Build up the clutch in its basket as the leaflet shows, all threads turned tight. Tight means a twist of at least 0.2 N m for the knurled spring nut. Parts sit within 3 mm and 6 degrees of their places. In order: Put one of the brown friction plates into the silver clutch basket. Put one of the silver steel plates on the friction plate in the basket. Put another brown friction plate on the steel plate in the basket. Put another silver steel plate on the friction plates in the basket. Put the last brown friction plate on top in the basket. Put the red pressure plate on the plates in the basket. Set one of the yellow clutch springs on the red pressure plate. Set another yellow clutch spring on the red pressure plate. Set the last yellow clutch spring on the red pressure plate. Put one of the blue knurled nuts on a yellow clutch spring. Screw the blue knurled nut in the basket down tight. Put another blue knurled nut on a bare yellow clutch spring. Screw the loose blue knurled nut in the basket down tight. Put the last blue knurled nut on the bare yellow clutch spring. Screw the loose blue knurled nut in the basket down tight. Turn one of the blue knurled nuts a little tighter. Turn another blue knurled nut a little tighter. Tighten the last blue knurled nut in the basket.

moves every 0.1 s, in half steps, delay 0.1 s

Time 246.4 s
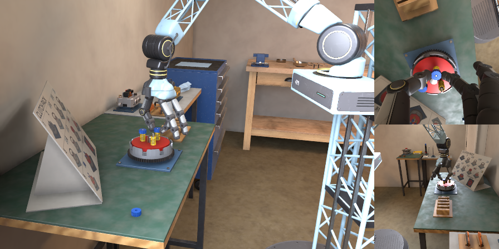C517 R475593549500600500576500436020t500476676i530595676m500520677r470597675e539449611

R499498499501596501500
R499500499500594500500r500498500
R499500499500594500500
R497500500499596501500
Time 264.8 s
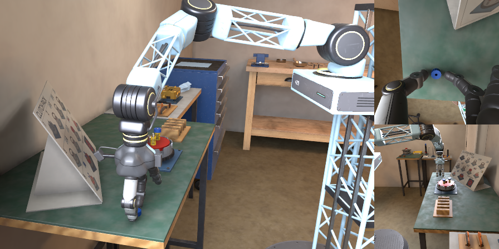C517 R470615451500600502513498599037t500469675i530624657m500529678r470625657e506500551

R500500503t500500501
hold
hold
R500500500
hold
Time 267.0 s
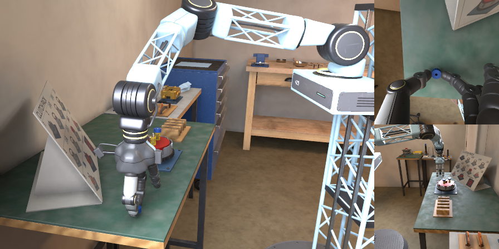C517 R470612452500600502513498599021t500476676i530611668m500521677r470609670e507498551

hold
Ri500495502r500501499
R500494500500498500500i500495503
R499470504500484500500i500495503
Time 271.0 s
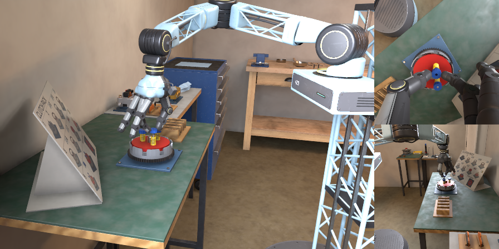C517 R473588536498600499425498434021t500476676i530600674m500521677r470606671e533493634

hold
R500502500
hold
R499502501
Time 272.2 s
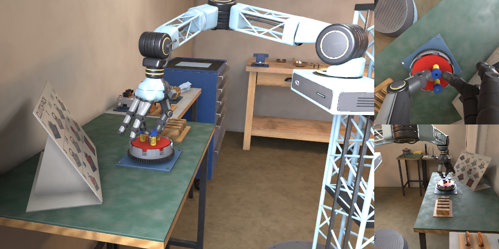C517 R473590536498600499425498434020t500477676i530600674m500520677r470606671e533495634

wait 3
Rt500502499m500497499r500502498
Rt500499500m500499500r500501500
Rm500501500
Rt500499500r500502499
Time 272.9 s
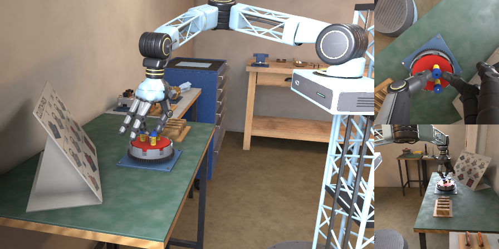C517 R473590536498600499425498434021t500476675i530600674m500521677r470605672e533494634

Rt500499500m500501500
Rt500498500m500501500r500499501
Rt500497500m500503500r500499500
hold
Ri500503498r500503498
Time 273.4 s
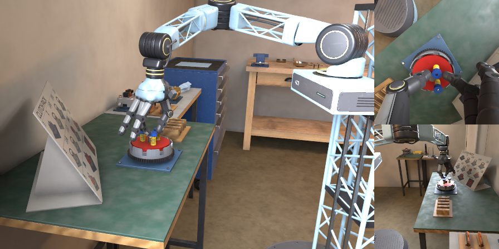C517 R473590536498600499425498434026t500474676i530600674m500523677r470604673e533495634

Rt500499500i500513492r500507495
R500504500t500499500i500516490m500501500r500514490
R500508500i500516489r500519486
R500510500i500512491r500518486
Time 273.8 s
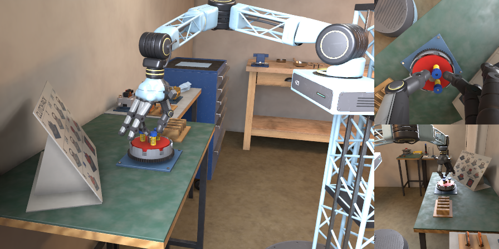C517 R473591536498600499425498434029t500473676i530614666m500525678r470607671e533495634

Ri500508493r500512490
Ri500505496r500508493
Rr500503497
Rr500505496
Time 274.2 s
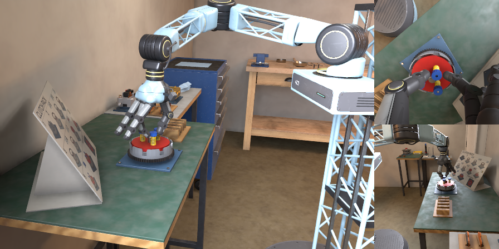C517 R473592536498600499425498434030t500472676i530624658m500525678r470620661e533495634

R499500499r500505496
R497500497r500505496
R496500496r500503497
Ri500500499
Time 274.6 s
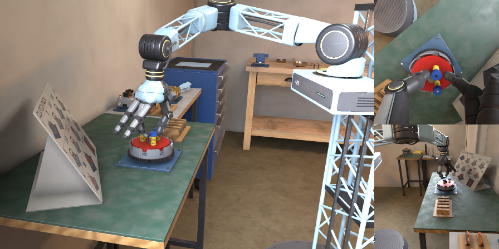C517 R473592536498600499425498434030t500472676i530624657m500525678r470624658e533495633

Rr500502498
Ri500501499
Ri500503497
R500500500501506499500m500498500r500502498
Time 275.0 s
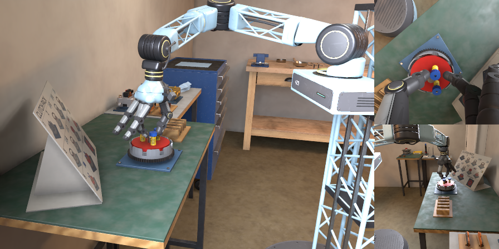C517 R472592536498600499425498434030t500472676i530621660m500525678r470623659e532495633

R500500500501518496500m500496500r500502498
R500500500501538496500
R499500501501562499500m500496500e498494496
R500498500500578500500t500503499i500504497m500497499r500502498
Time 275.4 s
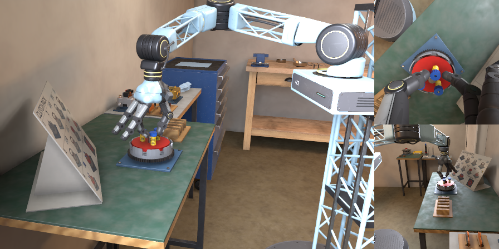C517 R472592536500600500414500449027t500472676i530620661m500522678r470622660e532494632

R500500500499584501500t500502500i500505496m500500501r500503497
R500500500499584501500t500504500m500499500e501488499
R501500501500584500500t500501500
R500500500500586500500t500504499i500499501m500493498r500501499
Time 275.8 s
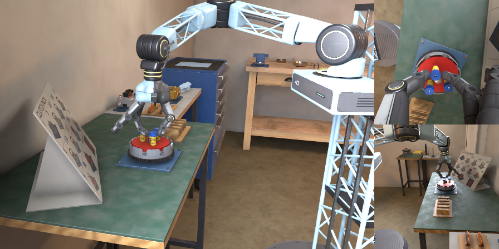C517 R472592536500600500400500507024t500474676i530624658m500521678r470621660e532492631

R500500500500586500500t500506498i500494505m500489496r500497503
R501500501500584500500t500507498i500491508m500488496r500493505e500488494
R501500501500584500500t500508498i500491507m500487496r500492506
R501498501499584501500i500492506r500492506
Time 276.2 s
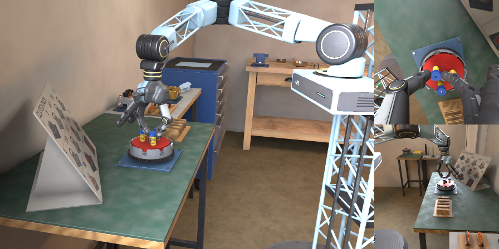C517 R472592536500600500422500563021t500475675i530617664m500519677r470615665e532488630

R503498500499586501500i500494504r500492505
R503500500500586500500r500493504e501486496
R503500500500584500500i500500499m500487495
R503500500500584500500t500506498r500494503
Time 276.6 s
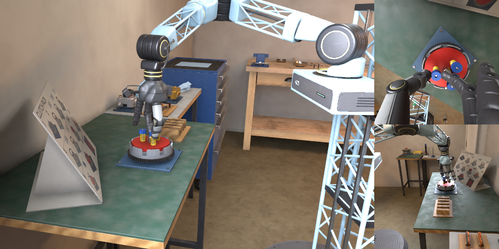C517 R472592536500600500473500596020t500476675i530605672m500520678r470606671e532484629

R503498500500584500500i500503498r500493504
R504498498500586500500r500493504e501482493
R504500498500586500500
R503500497500586500500
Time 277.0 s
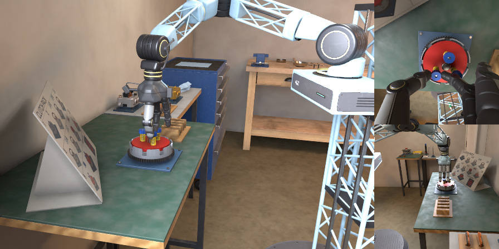C517 R473592536500600500533500594020t500476675i530603673m500519678r470599675e532480627

R503498497499588501500
R503498497499588501500
R501498496500588500500
R501500496500588500500e499480486
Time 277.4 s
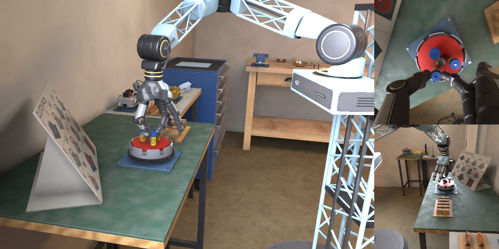C517 R473592537500600500582500557020t500476675i530604673m500519678r470598675e533474623

R501498496499588501500
R501498496499588501500
R500498494500588500500
R500498494500588500500
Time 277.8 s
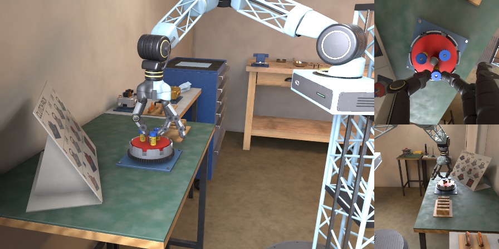C517 R473592536500600500600500496020t500476675i530604673m500519678r470598676e533469620

R500498494499588501500e500474482
R498498496499588501500
R498498496500588500500
R497498497500588500500
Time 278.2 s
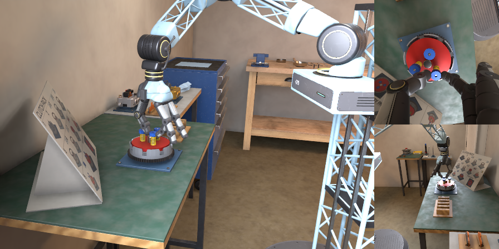C517 R473592536500600500578500438020t500476675i530604673m500519677r470598676e533463616

R497498497499588501500
R499498499499590501500
R499498499500592500500e503472473
R497498500500592500500
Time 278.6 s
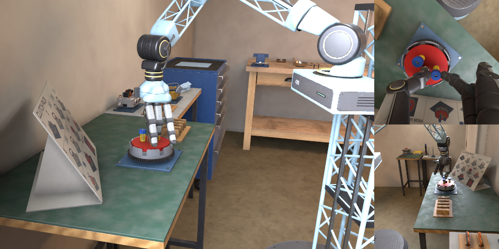C517 R473592536500600500525500403020t500475676i530604673m500519677r470598676e533456610

R497498500500588500500
R497498500500570500500
R497498500500550500500
R499498501500538500500
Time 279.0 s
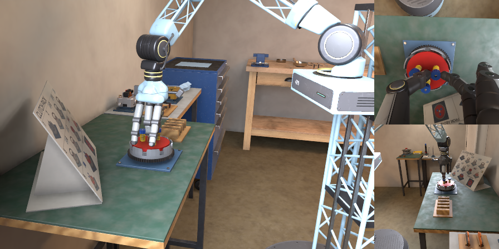C517 R473592535500600500469500405020t500475676i530604673m500519677r470598676e534451604

R500498500500536500500
R500500500500536500500e508456443
R501500501500536500500e511432400
R500496500501528501500e512440409
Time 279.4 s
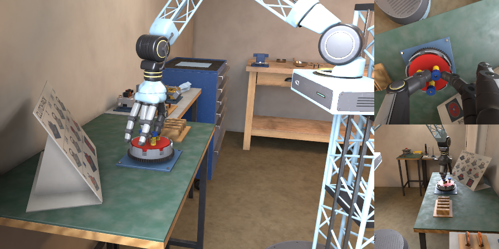C517 R473592535501600499445500416020t500475675i530604673m500519677r470598676e535443593

hold
hold
R500498503
Ri500505497m500489496r500499500
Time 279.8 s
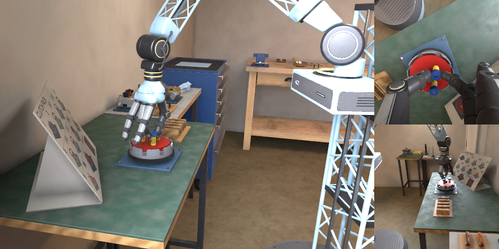C517 R473592535500600500438500422020t500475676i530604673m500519677r470598676e536440587

R500498503500492500500t500504499i500502499m500495498
R500498503500482500500t500499500i500499500m500500501r500501500
R500498500500456500500i500498501m500501500r500501500
R500500500500426500500
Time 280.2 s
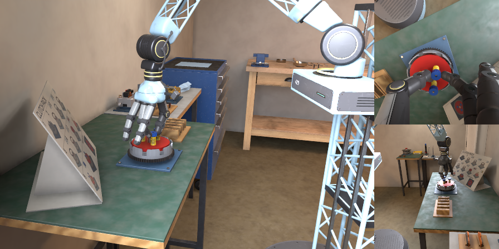C517 R473592536500600500445500416023t500475676i530604673m500521678r470598675e536441589

R500500500500406500500t500499500m500500499
R501500501500402500500t500498500i500503499m500502500r500503498
R503500500500404500500m500502500
R503502500501406499500t500499500
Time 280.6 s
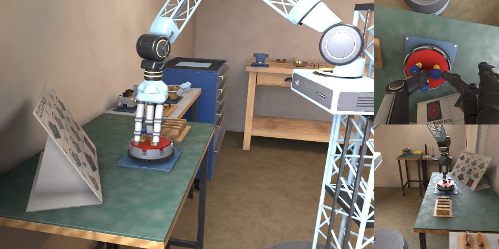C517 R473592536500600500508500400026t500473676i530606671m500522678r470599675e535446598

R500500500500406500500t500501500i500503498m500502500r500506497
R500500500500406500500t500501500i500511492m500502500r500514491
R501500501500406500500i500510493r500516489
R500502500500408500500i500506495r500515489e495538539
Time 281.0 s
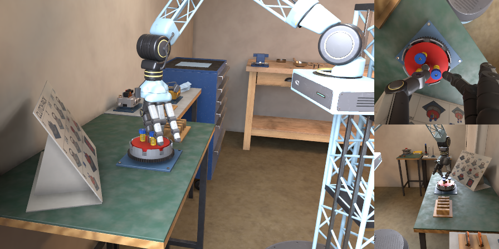C517 R473592536500600500569500427028t500473676i530611668m500524678r470609669e534453606

R500500500500408500500i500510492m500501500r500511491
R500500500500408500500i500507494r500508494
R500500500500410500500i500508493
R500502500501412499500
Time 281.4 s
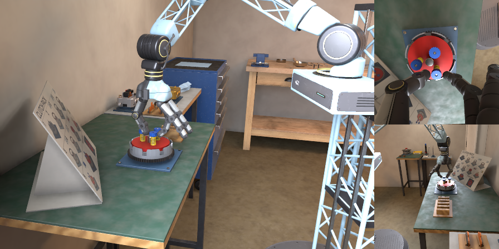C517 R473592536500600500599500485029t500473676i530621661m500525678r470624658e533460613

R500500500500412500500i500505496e497536530
R500500500500412500500
R500500503500412500500
R500500500500412500500
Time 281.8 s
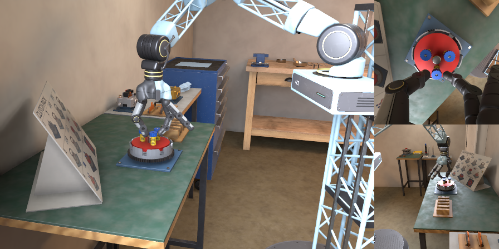C517 R473592536500600500588500547029t500473676i530624658m500525678r470624657e533466618

R500500500500412500500
R500500500500412500500
R500500500500412500500e498532520
R499500499500412500500
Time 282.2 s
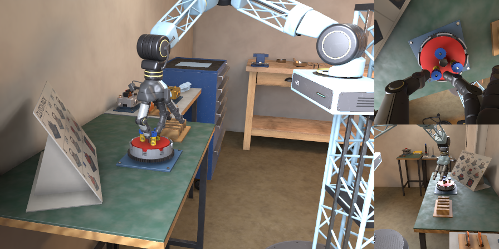C517 R473592536500600500543500590029t500473676i530625657m500525678r470624657e533472622

R499500501500414500500
R500500500500414500500
R500500500500412500500e498528514
R499500499500412500500
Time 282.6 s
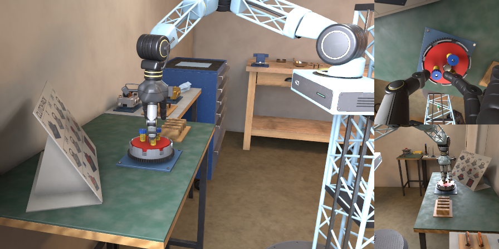C517 R473592536500600500481500598029t500473676i530625657m500525678r470624657e532478626

R500502500500412500500
R500500500500412500500
R500500497500412500500e498526509
R499500499501414499500
